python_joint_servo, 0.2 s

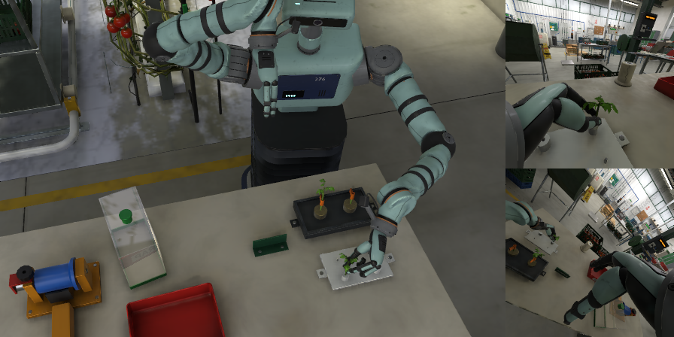R joints 148 72 -73 103 -121 126 -160, 445 -145 345, 0 0 -100, 100 0 0, 81, tips 13 -10 103, 18 89 104, 3 90 105. L joints 81 41 -46 76 70 -52 93, 733 35 53, 16 -75 -64, -98 -20 -1, 0, tips 13 -30 105, 14 -44 105, 5 -36 61. Torso joints 139. Camera 1305 -227 1110, -65 3 -76, 5 100 0
right.servo_j([2.576, 1.253, -1.272, 1.790, -2.112, 2.205, -2.787])
right.gripper.move(0.081)
right.move_thumb(0.013, -0.010, 0.103)
right.move_index(0.018, 0.089, 0.104)
right.move_middle(0.003, 0.090, 0.105)
left.servo_j([1.422, 0.709, -0.808, 1.327, 1.223, -0.915, 1.630])
left.gripper.move(0.000)
left.move_thumb(0.013, -0.030, 0.105)
left.move_index(0.014, -0.044, 0.105)
left.move_middle(0.005, -0.036, 0.061)
torso.move(0.139)

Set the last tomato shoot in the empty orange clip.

left.servo_j([1.465, 0.745, -0.788, 1.370, 1.298, -0.987, 1.645])
left.move_thumb(0.013, -0.031, 0.104)
left.move_index(0.014, -0.042, 0.105)
left.move_middle(0.005, -0.036, 0.060)
